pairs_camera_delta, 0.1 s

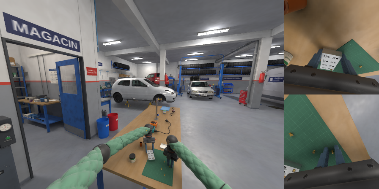R 228 575 772, -4 99 10, 74 10 -67, 19. L 74 547 918, 5 96 -27, 99 -2 10, 56. Camera 1560, 0 -99 -15

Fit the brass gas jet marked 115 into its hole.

R: position x=+0 y=+0 z=+0 rotation rx=-0.1 ry=+0.0 rz=+0.0 | L: position x=+0 y=+0 z=+0 rotation rx=-0.1 ry=+0.0 rz=+0.0 grip=-10
